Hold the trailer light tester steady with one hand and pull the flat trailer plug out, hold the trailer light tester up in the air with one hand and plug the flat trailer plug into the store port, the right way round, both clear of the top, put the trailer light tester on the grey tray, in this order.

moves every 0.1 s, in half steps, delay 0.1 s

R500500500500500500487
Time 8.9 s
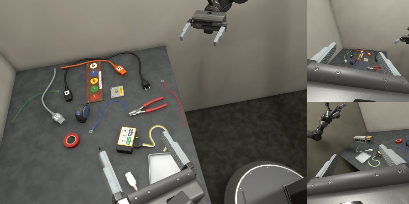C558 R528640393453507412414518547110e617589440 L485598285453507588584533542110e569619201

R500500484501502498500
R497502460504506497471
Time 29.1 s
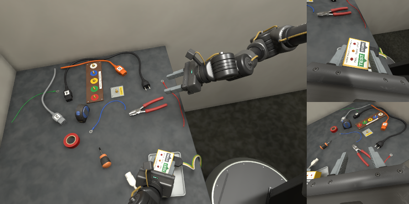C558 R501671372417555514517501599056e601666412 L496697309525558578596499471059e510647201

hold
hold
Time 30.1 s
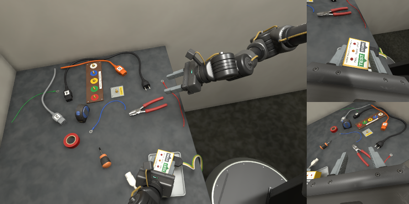C558 R501671372417555514517501599056e601666412 L496697309525558578596499471059e510647201

hold
hold
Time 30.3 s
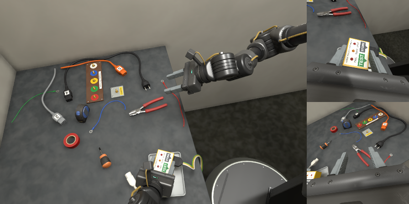C558 R501671372417555514517501599056e601666412 L496697309525558578596499471059e510647201

hold
hold
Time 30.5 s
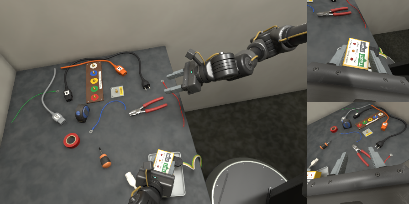C558 R501671372417555514517501599056e601666412 L496697309525558578596499471059e510647201

hold
hold
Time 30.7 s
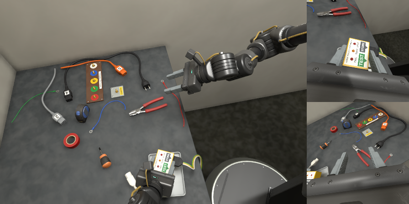C558 R501671372417555514517501599056e601666412 L496697309525558578596499471059e510647201

hold
hold
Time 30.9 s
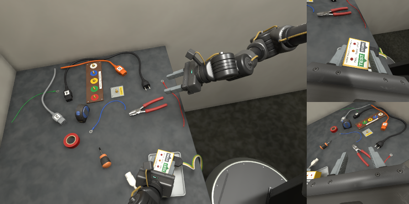C558 R501671372417555514517501599056e601666412 L496697309525558578596499471059e510647201

hold
L504518497
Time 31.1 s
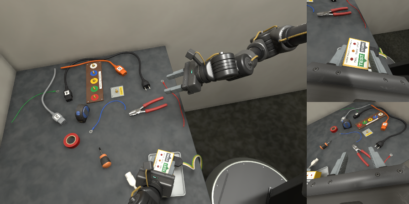C558 R501671372417555514517501599056e601666412 L496697309525558578596499471059e510647201

L506538494
L505546496
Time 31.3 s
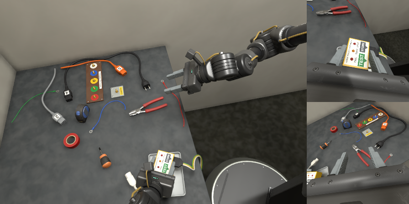C558 R501671372417555514517501599056e601666412 L496700308525558578596499471059e510648201

L504542497
L503534499
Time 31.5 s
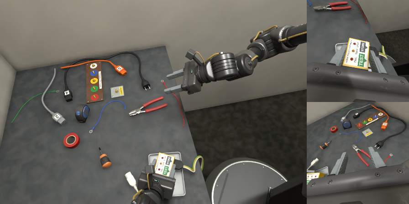C558 R501671372417555514517501599056e601666412 L496704308525557578596499471059e511650202

L501528498
L500516500
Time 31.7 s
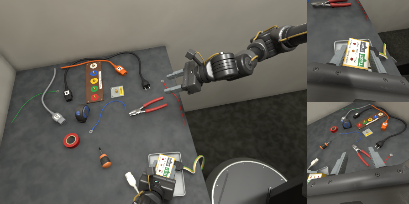C558 R501671372417555514517501599056e601666412 L497708308525557578596499471059e512651203

L500506500
hold
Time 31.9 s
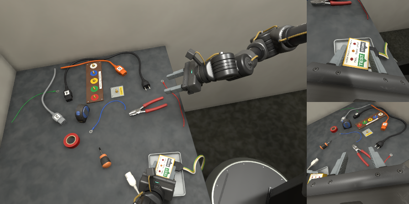C558 R501671372417555514517501599056e601666412 L497709308524557578596499471059e512652203

hold
L501502498499500502515
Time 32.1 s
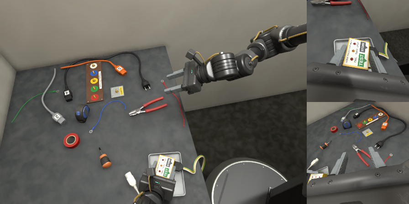C558 R501671372417555514517501599056e601666412 L497709308524557578596499471059e512652203

hold
hold
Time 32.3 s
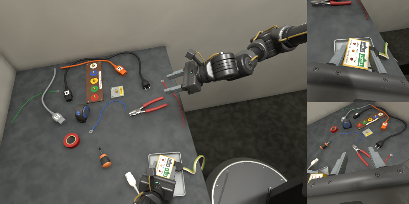C558 R501671372417555514517501599056e601666412 L497709308524557578596500471067e512652203

hold
L499496502
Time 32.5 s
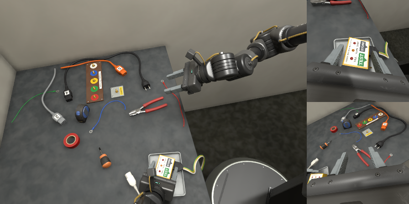C558 R501671372417555514517501599056e601666412 L497709307524558578596500471074e512652203

L500480500
L498460499500500500505
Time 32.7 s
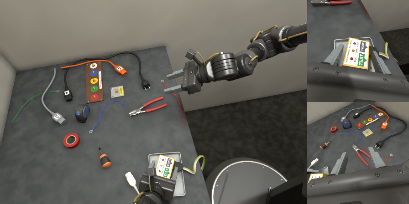C558 R501671372417555514517501599056e601666412 L497709308524558578596500471074e512652203

L498440499
L496428503500500500512
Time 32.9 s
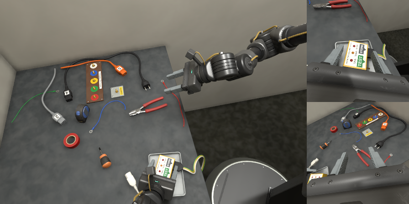C558 R501671372417555514517501599056e601666412 L496704307524558578596500471074e512650202

L495426504
L495432504498500499503
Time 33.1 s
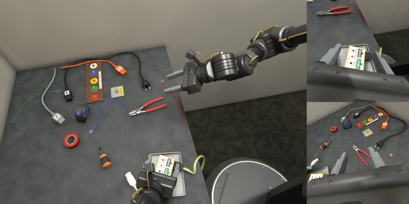C558 R501671372417555514517501599056e601666412 L496696308524558578596500471086e510647200

L496446507
L497462505
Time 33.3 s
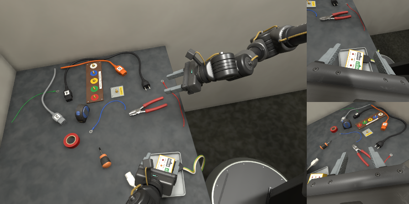C558 R501671372417555514517501599056e601666412 L495689308524558578596500471089e508645200

L499480502
hold
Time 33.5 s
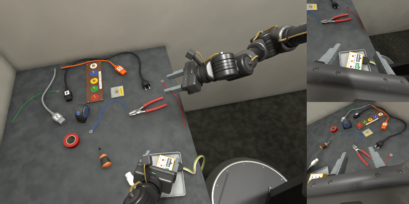C558 R501671372417555514517501599056e601666412 L495686309524558578596500471089e507643200

R500500500
hold
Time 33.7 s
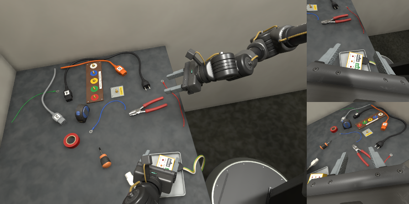C558 R501671372417555514517501599056e601666412 L495686309524558578596499471089e507643200

hold
hold
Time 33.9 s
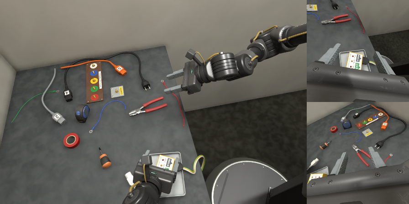C558 R501671372417555514517501599056e601666412 L495686309524558578596499471089e507643200

hold
hold
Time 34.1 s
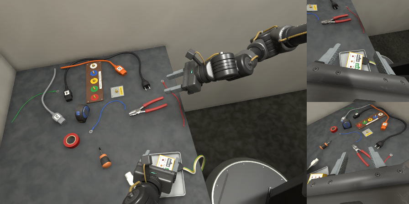C558 R501671372417555514517501599056e601666412 L495686309524558578596499471089e507643200

hold
hold
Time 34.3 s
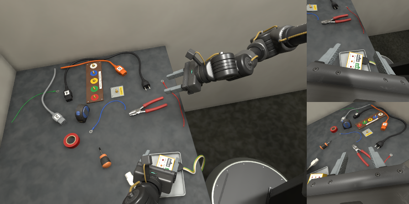C558 R501671372417555514517501599056e601666412 L495686309524558578596499471089e507643200

done
